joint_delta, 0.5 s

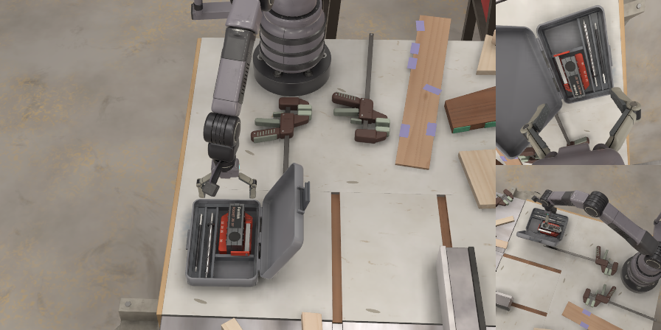R joints 18 59 70 0 50 -14, 534 -171 143, 0 0 -100, -8 -100 0, 92. Camera 1620 -124 1476, -66 0 -75, 3 100 -3

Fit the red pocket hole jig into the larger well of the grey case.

done
